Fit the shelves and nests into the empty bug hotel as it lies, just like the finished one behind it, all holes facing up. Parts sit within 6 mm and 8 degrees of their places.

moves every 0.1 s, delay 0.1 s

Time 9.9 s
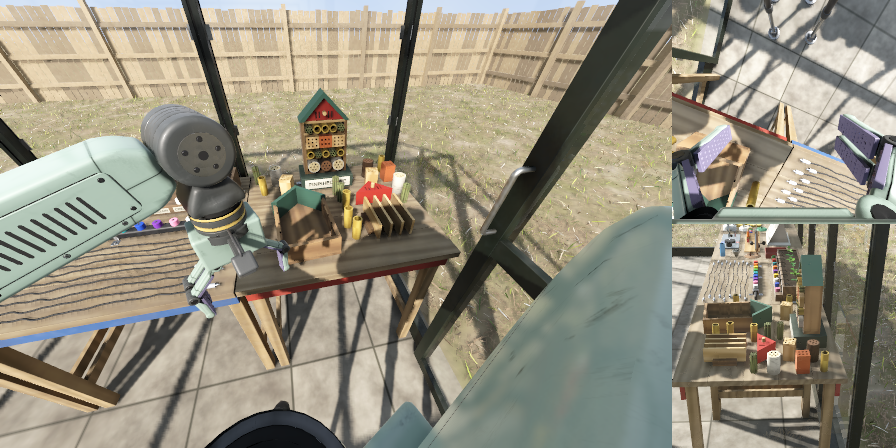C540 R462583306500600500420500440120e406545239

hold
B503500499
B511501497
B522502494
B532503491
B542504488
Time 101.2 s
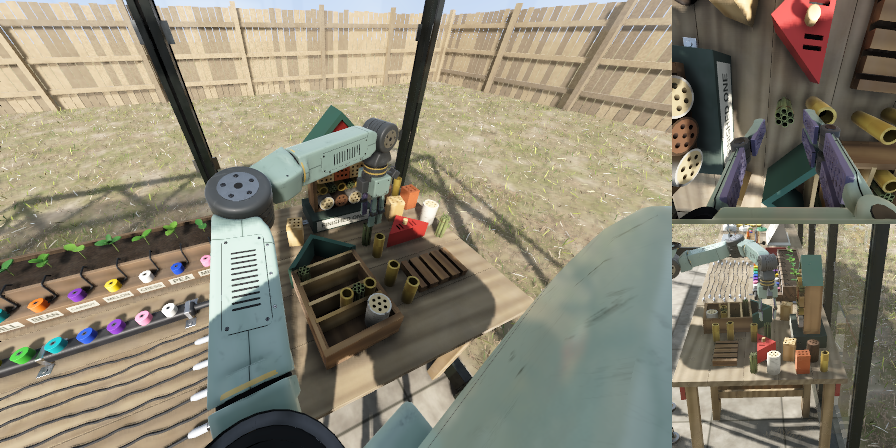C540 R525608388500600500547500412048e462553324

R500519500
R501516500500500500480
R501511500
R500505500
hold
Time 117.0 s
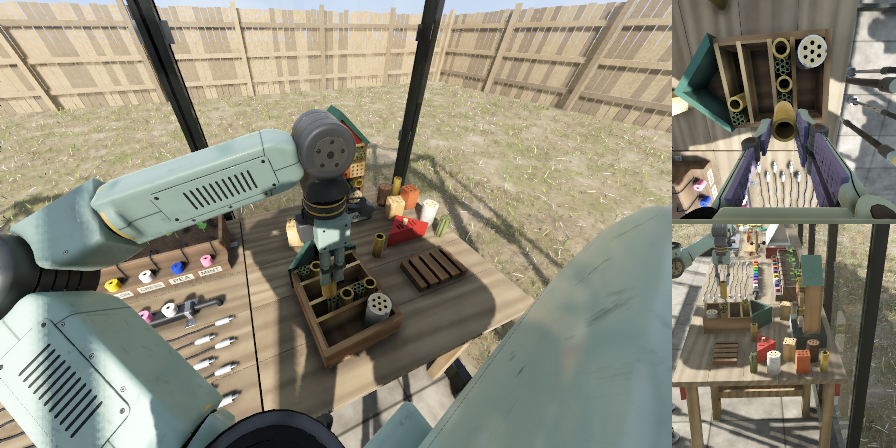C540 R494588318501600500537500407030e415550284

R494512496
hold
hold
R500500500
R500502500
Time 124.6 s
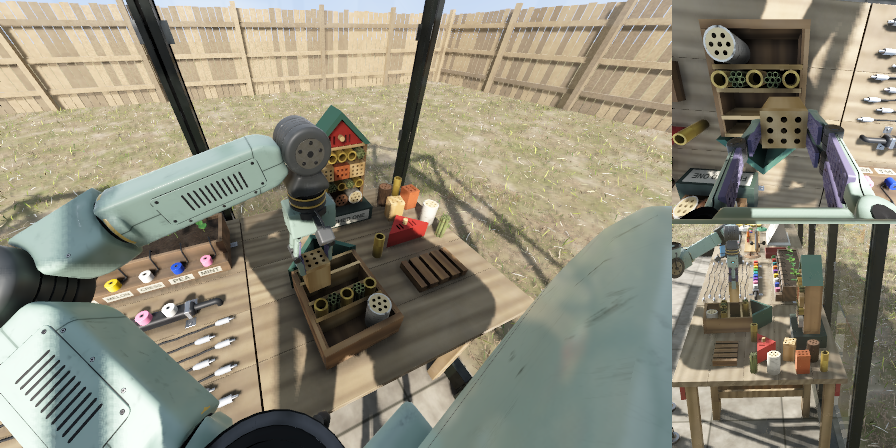C540 R488592329501600500410501456053e413553282

hold
R500507500
R500515500
R500519501
R500520500
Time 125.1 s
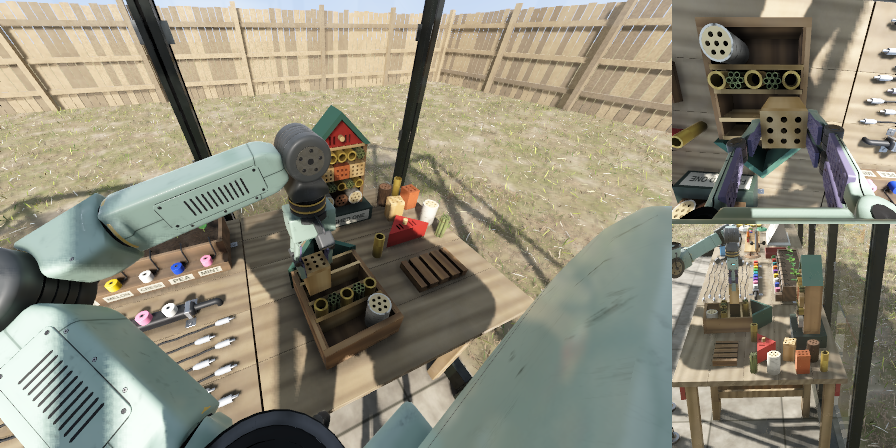C540 R488595329501600500410501456053e412555282

R500523500
R499526499
R499527499
R498525499
R498520500
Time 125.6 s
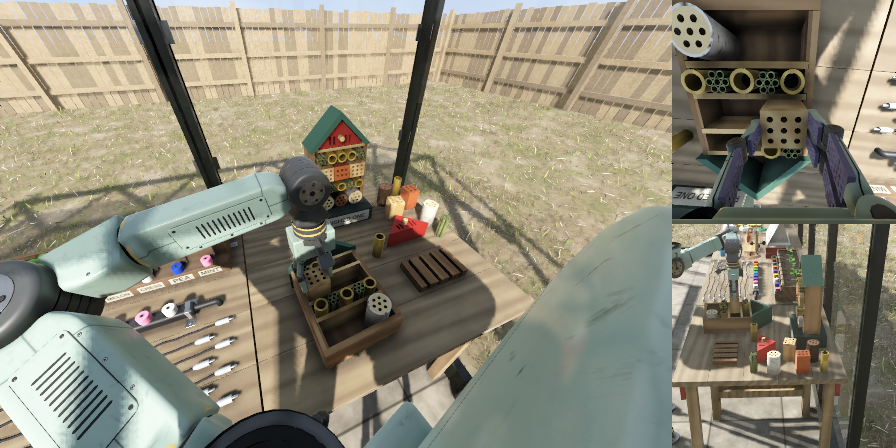C540 R487607329501600500410501456053e410561282

R500516500
R500509500
hold
hold
R500501500500501501510
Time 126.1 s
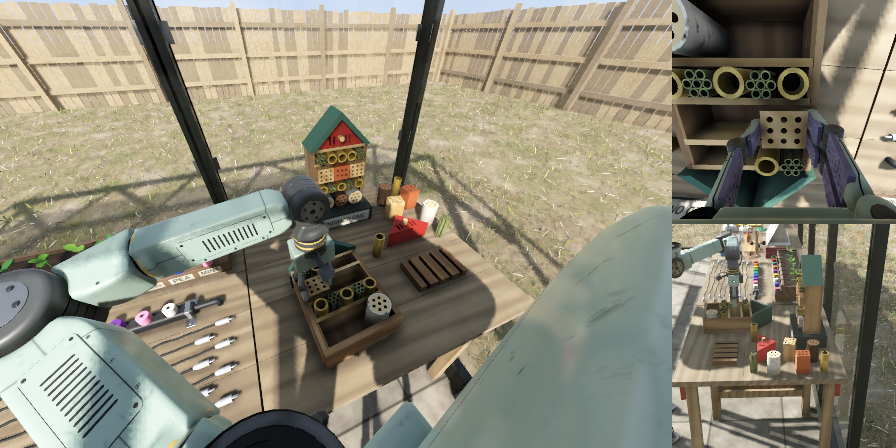C540 R487616329501600500410501456053e410565282

R500501500500501501508
R499500500500500500500
hold
R500493500
R501482501
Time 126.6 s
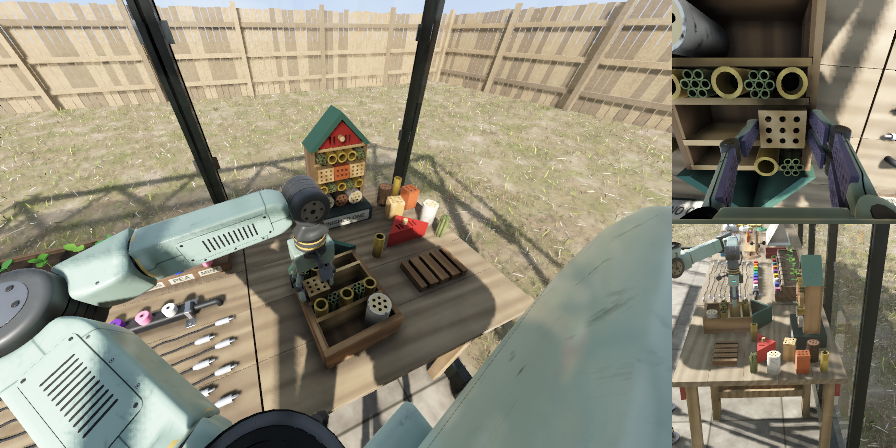C540 R487616329501600500410501456063e410565282

R507475507500497500500
R518476518500491500500
R530484529500485500486
R538494536499480500500
R542499540500477500500
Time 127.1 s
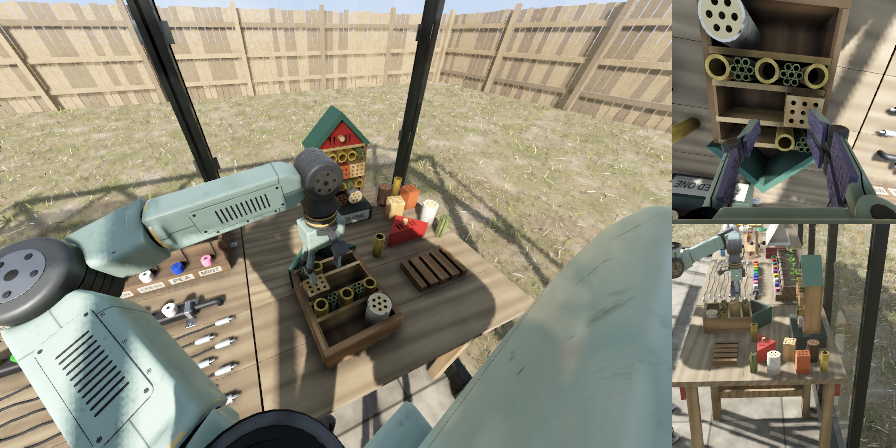C540 R494605337501600500416501445058e417557291

R544500542500474501500
R543500542501473500500
R543500543501473500500
R542501542501475500500
R542501540501478500500
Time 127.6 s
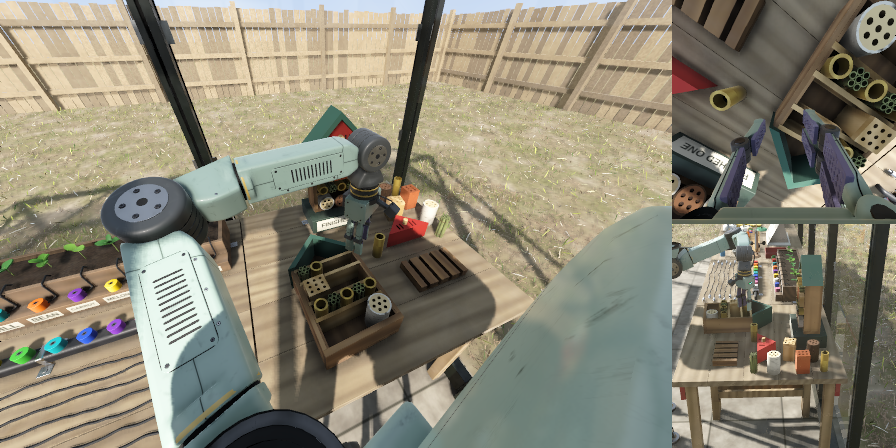C540 R517605359500600499451499413047e441550312

R535504534502483500500
R524510524502489500500
R512512513501495500500
hold
hold
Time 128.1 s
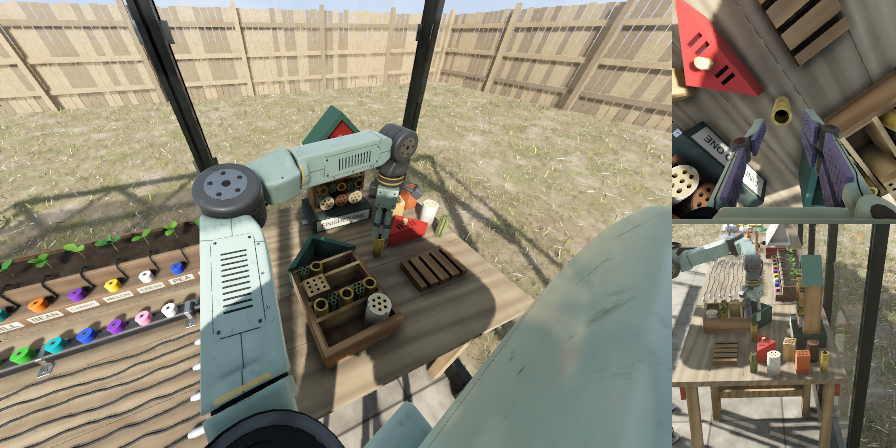C540 R533608374499600500476499403047e459551323

hold
R500501500
hold
R500501500
R500501500
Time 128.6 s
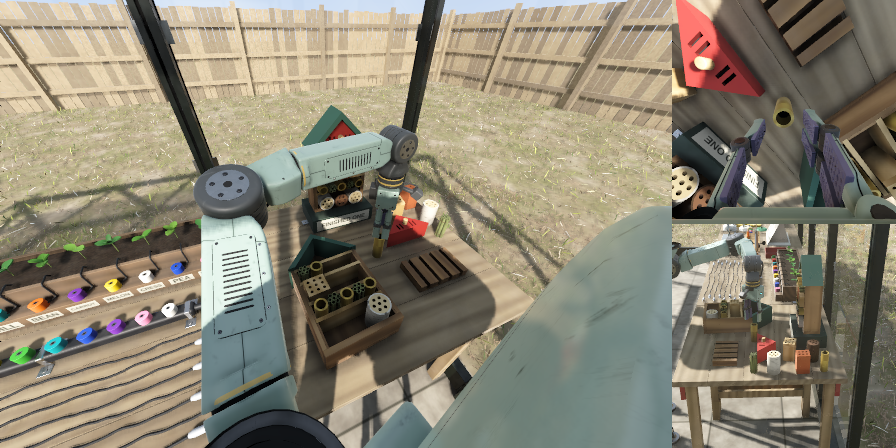C540 R533608374500600500476500403047e459551323

hold
hold
hold
R500509500500499499500
R501519500
R500522500500500500500
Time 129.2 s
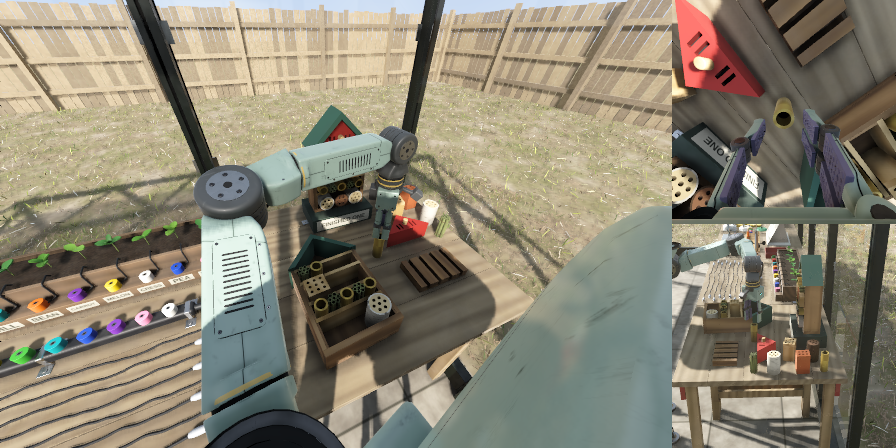C540 R533610374500600500476500403047e459552323

R500518500500500500480
R500511500
R500505500
hold
hold
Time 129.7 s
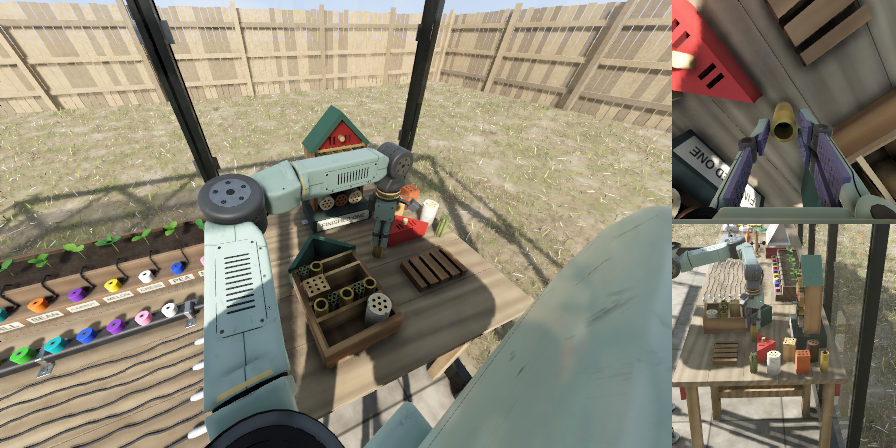C540 R533618374500600500477500403032e458556324

R500500500
hold
R500500500500500500495
hold
hold
hold
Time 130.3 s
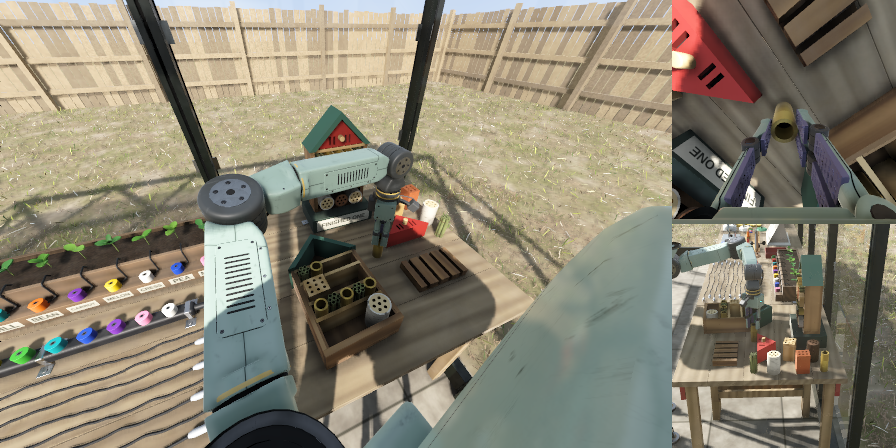C540 R533618374500600500477500403030e458556324

hold
R500487500
R500474500
R500464500
R499461499
R497460498
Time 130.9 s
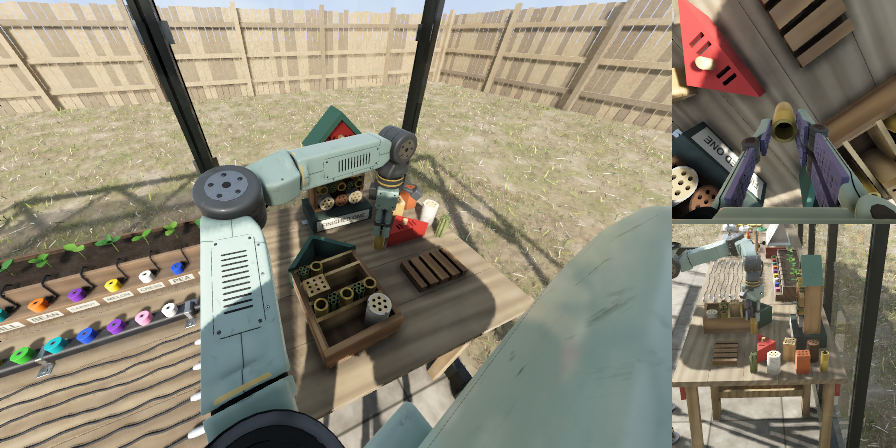C540 R533606374501600500477500403030e459552323

R493462495500499501500
R483466488500492500500
R472473481500483500500e474488483
R462484475499475500500e463497480
R456494471499469500500e456497473
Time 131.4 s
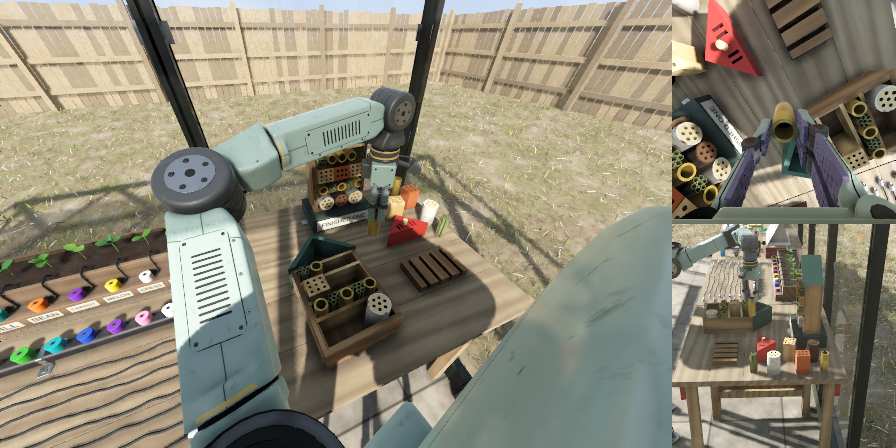C540 R526589369500600501489501401030e453543317

R455500469499467499500e456496468
R457501470499467499500e459505470
R457501471499469500500e461507469
R459503473498474500500
R472509481498484500500
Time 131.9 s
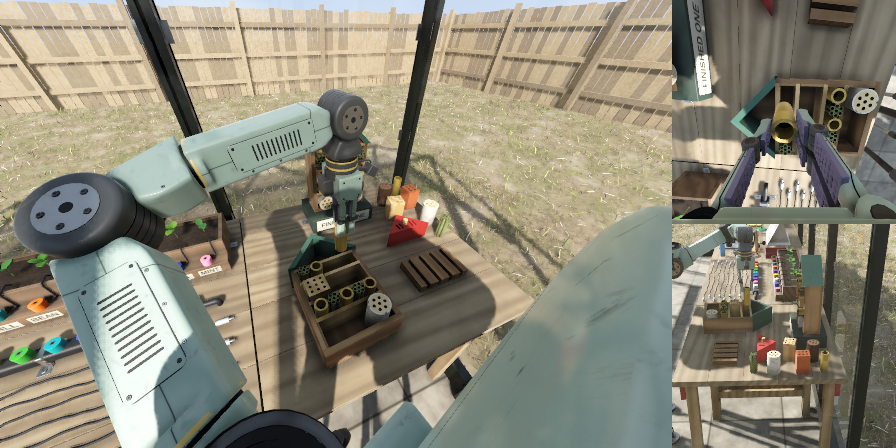C540 R500588352501600501550501413030e430543300

R485515489499492500500
R495512496
hold
R500500500
hold
R500502501
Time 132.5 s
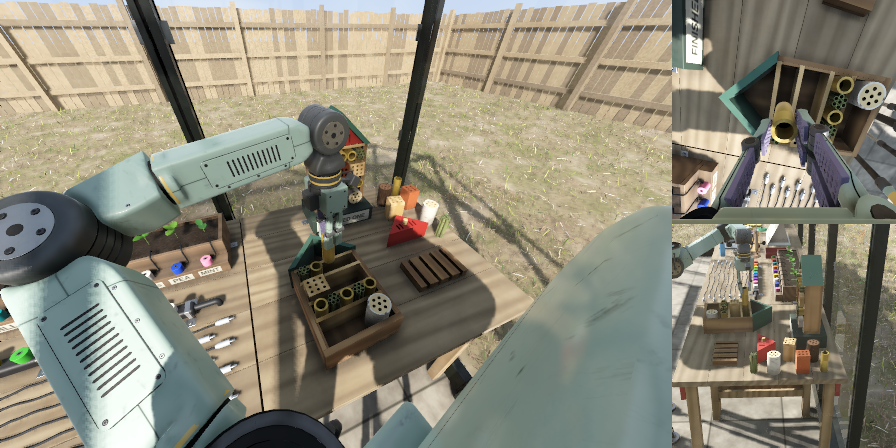C540 R494592347501600500559499419030e423545293

R500507501
R500513501
R500518501
R500521500
R500524500
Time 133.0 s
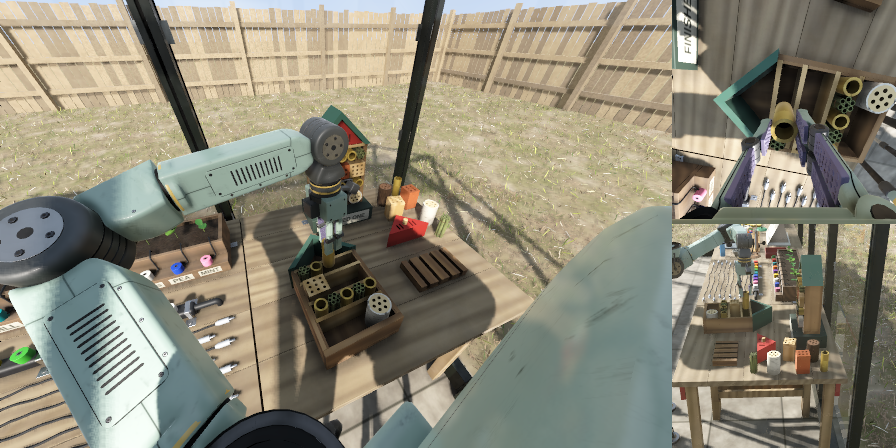C540 R494598348501600500559499419030e422547293

R499526500
R499527499
R498525499
R498522500
R499516501
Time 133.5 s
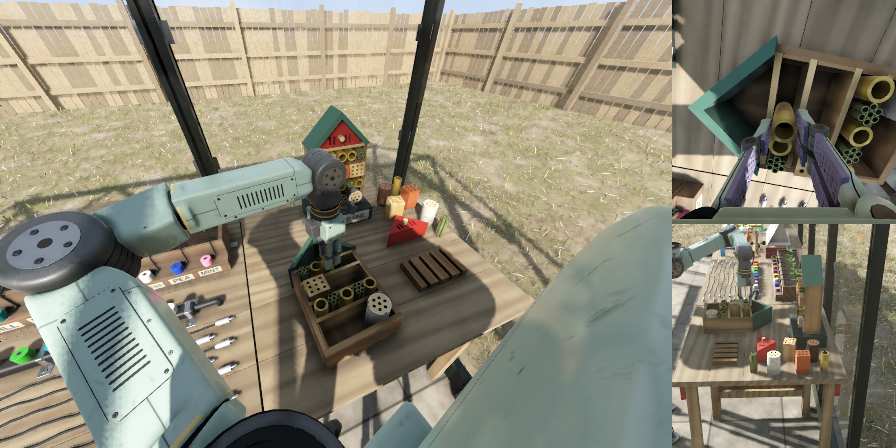C540 R494612348501600500559499419030e420553294

R500509501
hold
hold
R500501500500500500510
R500501500500500500508
hold
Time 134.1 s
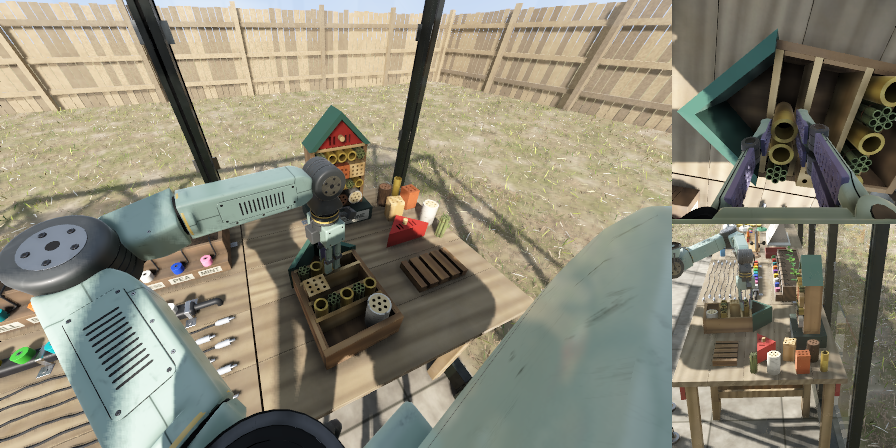C540 R494616348501600500559499419031e420555295

hold
R500492500
R499480500
R491473499
R478474499
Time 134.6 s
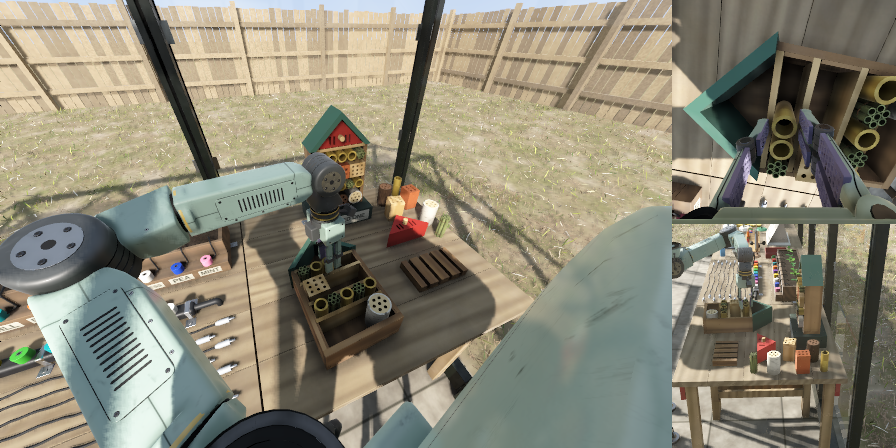C540 R494612348501600500559499419039e420553294

R469482500
R468492500
R477499499
R490500500
R498500500500500501500
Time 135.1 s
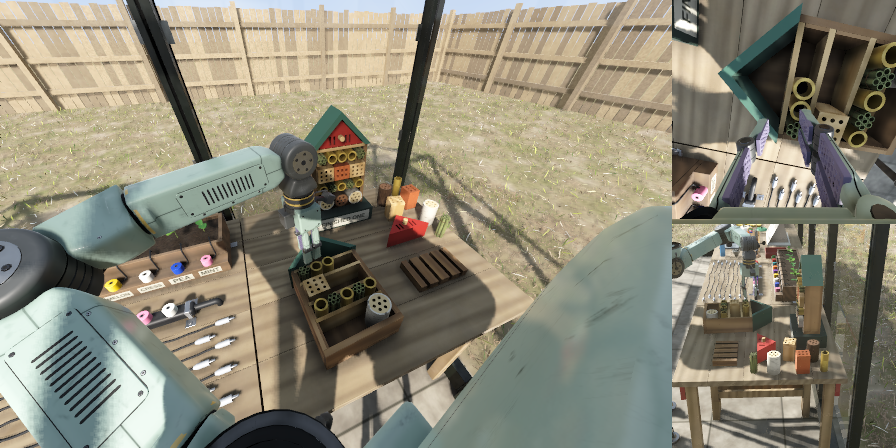C540 R480604347502600500559499419039e415552285

hold
hold
B500499499
B500495498
B500490495
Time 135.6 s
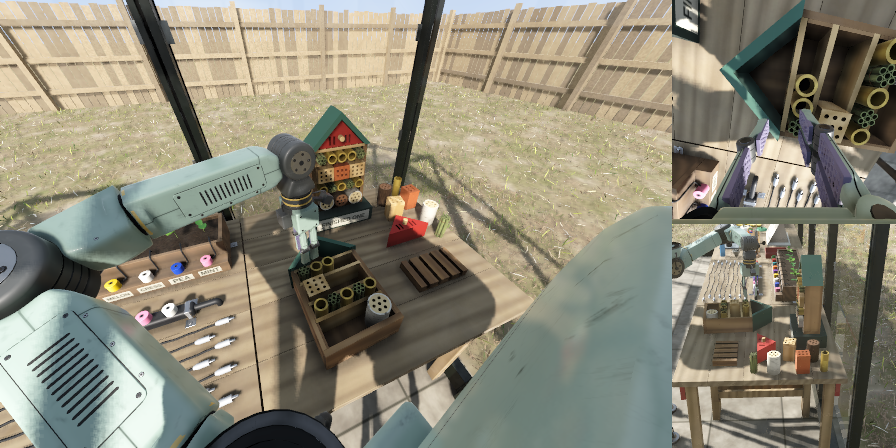C540 R479604347501600500559500419039e415551284

B500484492
B500479489
B500475487
B499471485
B499467483
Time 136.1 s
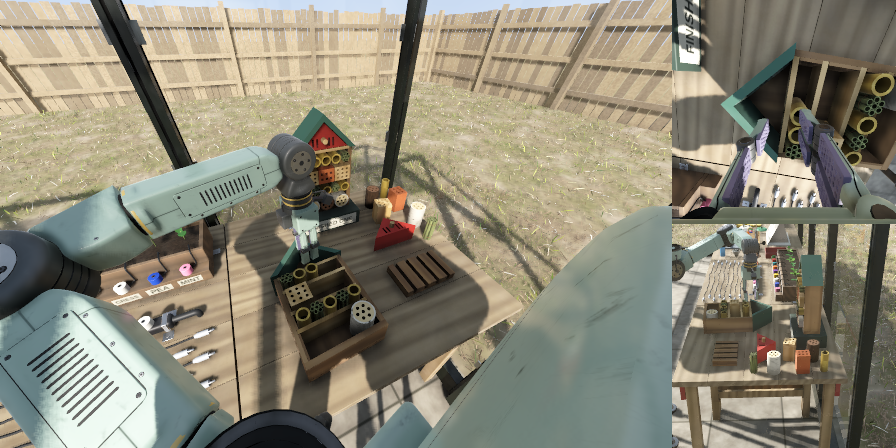C540 R479604347501600500559500419039e415551285

B500463481
B500462480
B500459479
B499459478
B499458478
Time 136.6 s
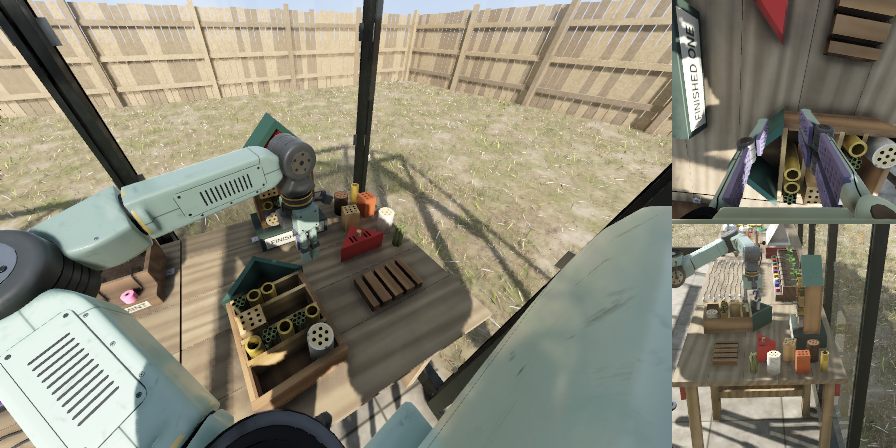C540 R479604347501600500559500419039e415551284

B500459479
B500458479
B500461479
B499463480
B499466482
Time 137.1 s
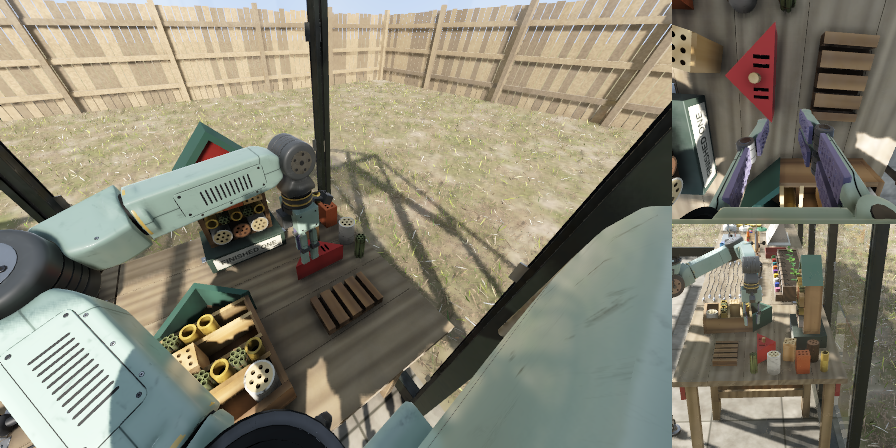C540 R479604347501600500559500419039e417551286

R500500500 B500470485
B500473486
B500477488
B500481490
B500487493
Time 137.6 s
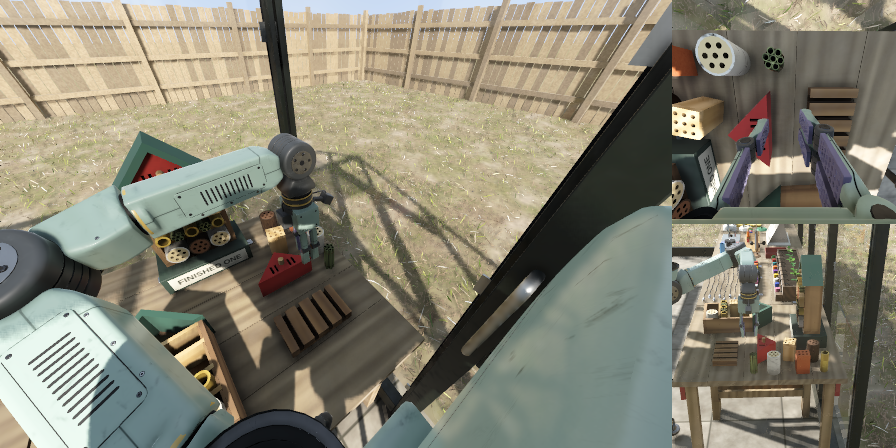C540 R479604347501600500559500419039e416551286

B500493496
hold
hold
R490500500500499500493
R479500500500498500500
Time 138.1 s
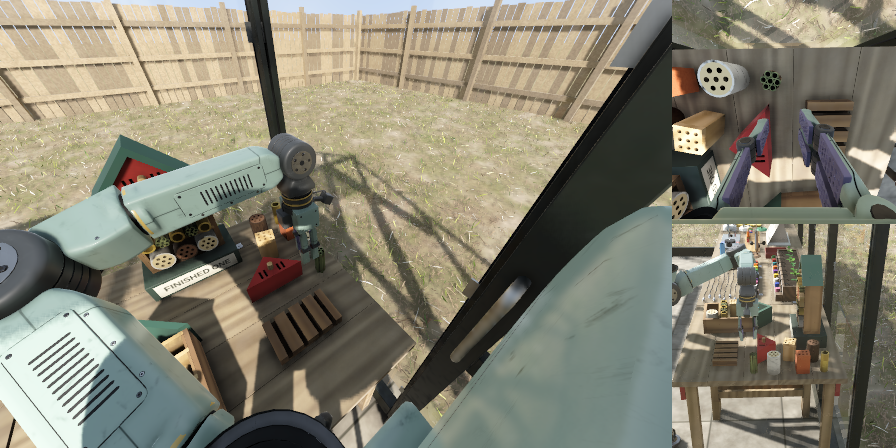C540 R479604347501600500559500419039e415551285

R467500500500496500500
R459500500500494500500
R456502500500494501500
R459504501500495501500
R472510501
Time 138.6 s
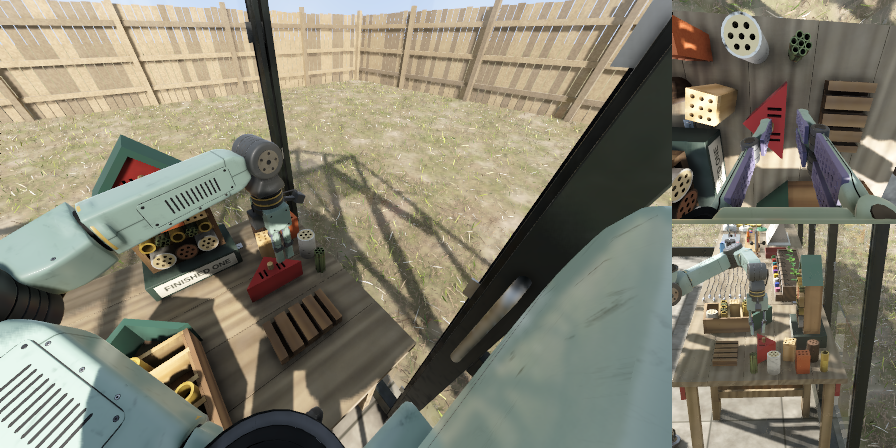C540 R461604347500600500565500424032e409553274

R487515500500499500500
R496511500
hold
hold
hold
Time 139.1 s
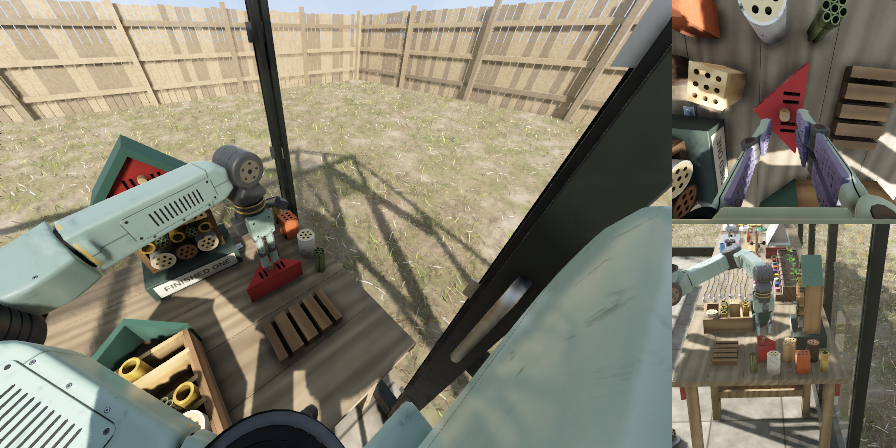C540 R453609348500600500567500426032e407556270

R500500500
hold
R500500501
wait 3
R501509500
R502519499
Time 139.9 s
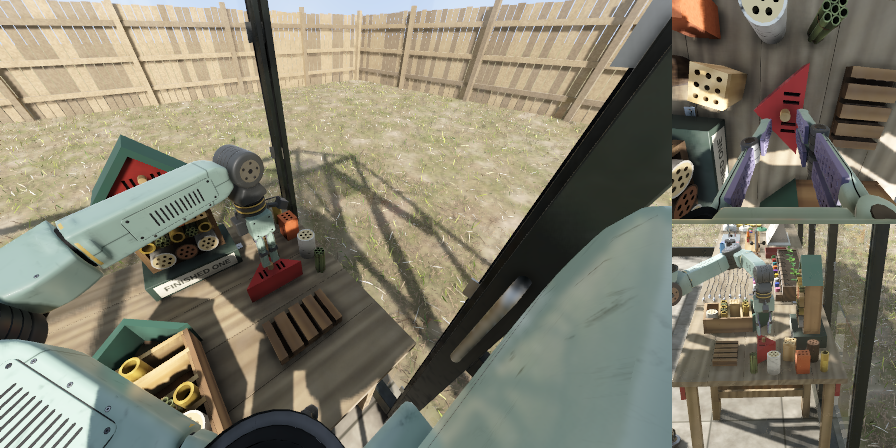C540 R453609348500600500567500426032e407556271

R502521499
R501518500500500500478
R501511500
R500505500
hold
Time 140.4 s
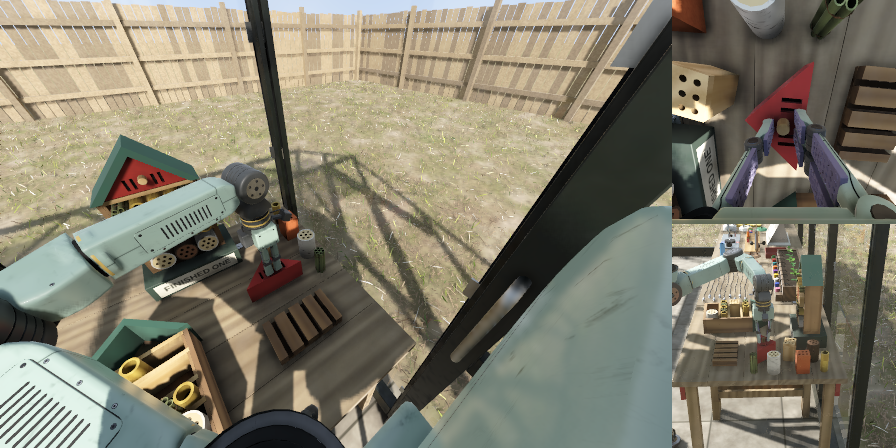C540 R454618348500600500567500426022e406560271

hold
hold
hold
R500500500500500500494
hold
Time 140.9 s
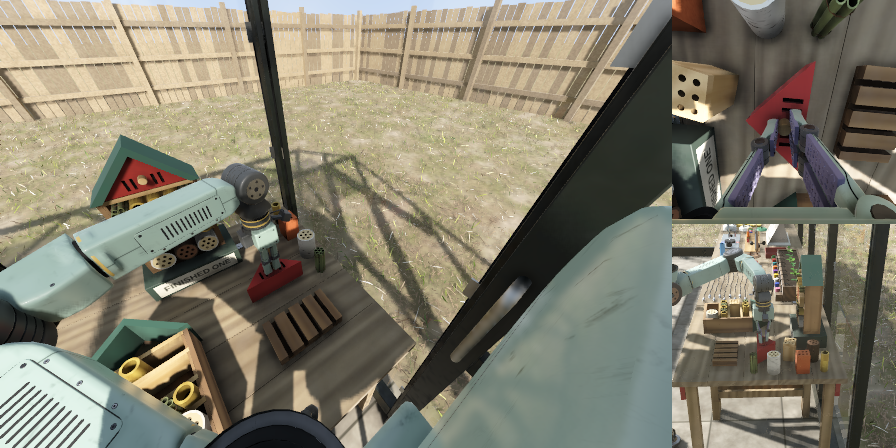C540 R454618348500600500567500426014e406561271

hold
R500487500
R500474500
R499465499
R497461497
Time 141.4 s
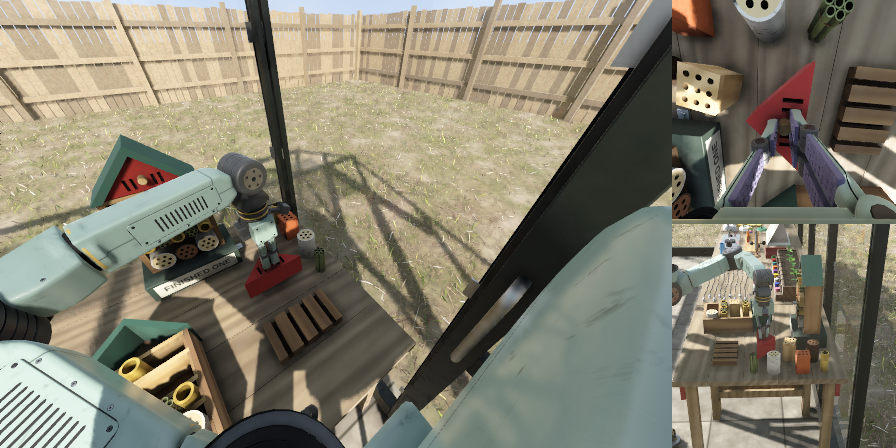C540 R454611348500600500567500426014e406558271

R493460493
R488462489
R479468481500499501500
R470474473
R462483466500499500500
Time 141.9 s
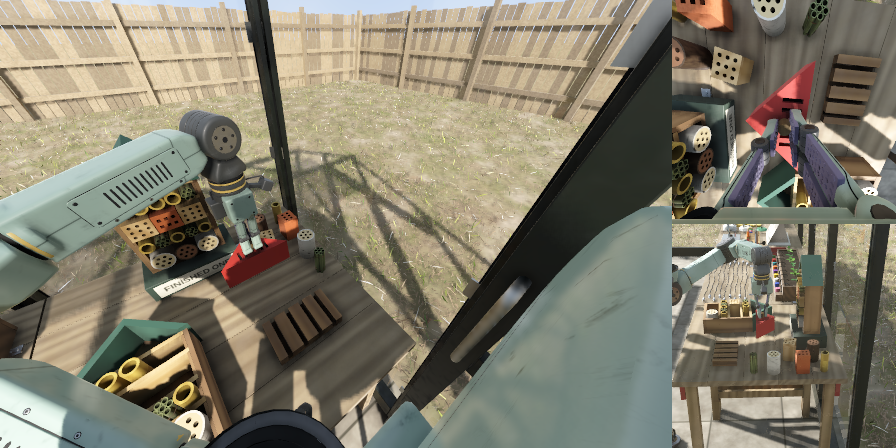C540 R447591341499600501568501427014e407549264

R457492462
R456498460499498500500e494506450
R455500460e501497447
R456500460499498501500e503500449
R457500461e505503454
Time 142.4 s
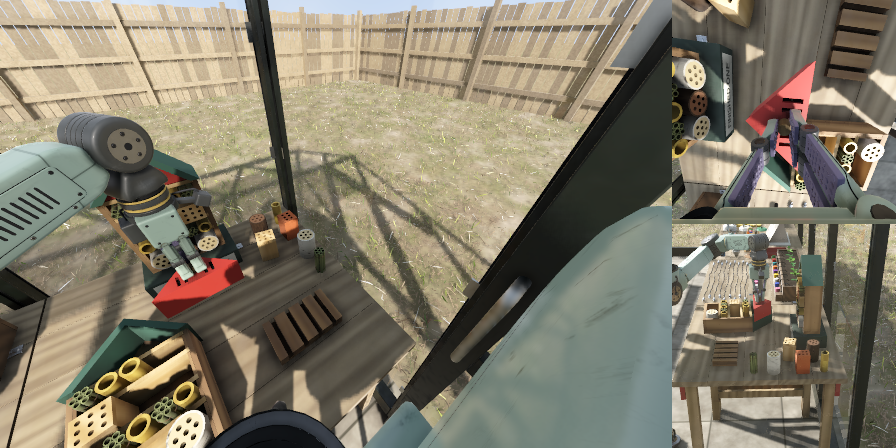C540 R423588320500600501570501428014e404550237

R456500461500498500500e511495453
R457500461e512496457
R458499462500499501500
R463502467499499501500
R475509478e507502481
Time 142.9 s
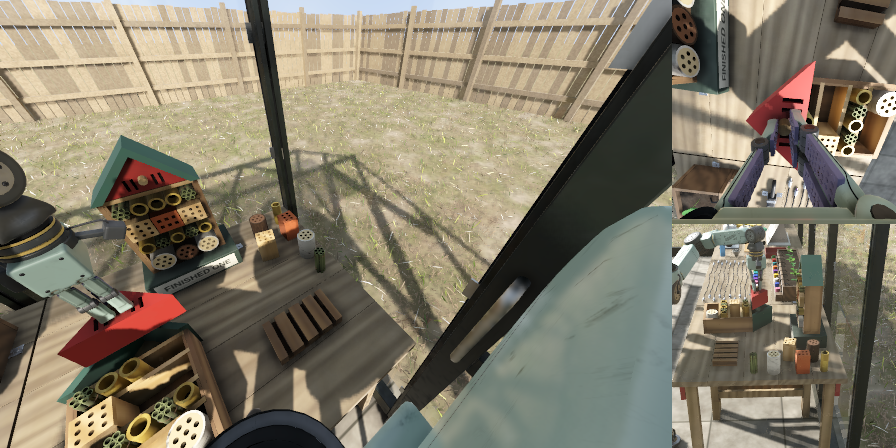C540 R402588300499600501571501430014e409551213

R487515489e508494487
R495510496e505494494
Re502497498
R501500501
R501500501
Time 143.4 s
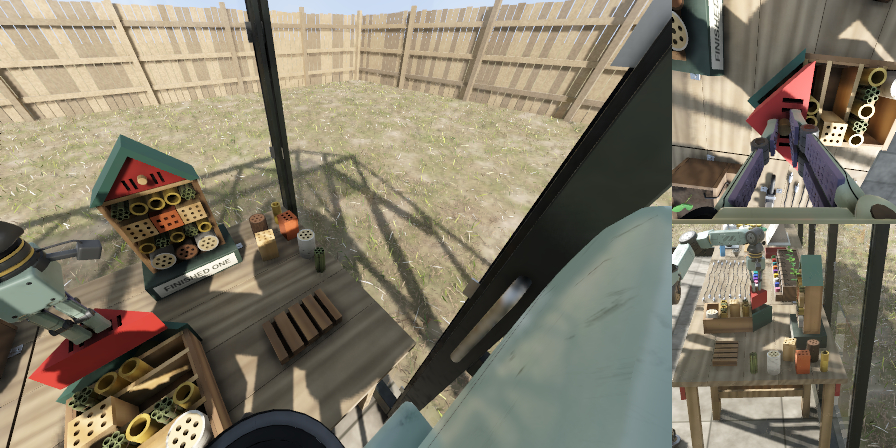C540 R395592293499600500572501431014e412550207

hold
hold
R501503502
R502508504
R502515503
R500520501
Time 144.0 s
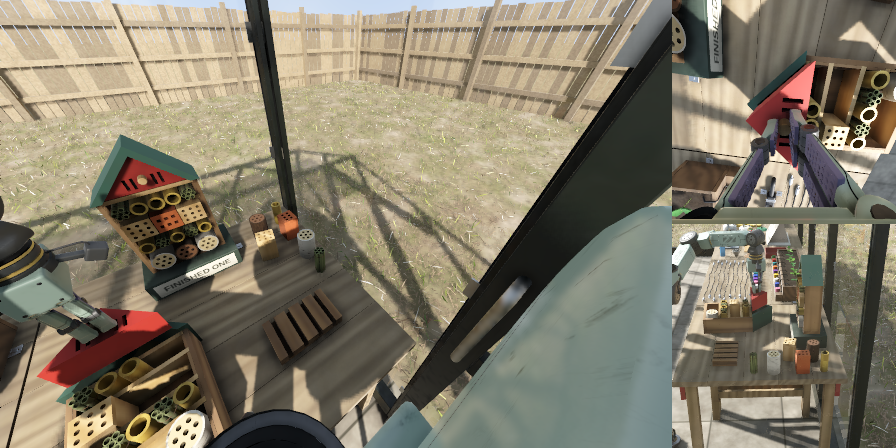C540 R396594294499600500572501431014e411551207

R499524500
R500527500
R500529500
R500528500
R500524500
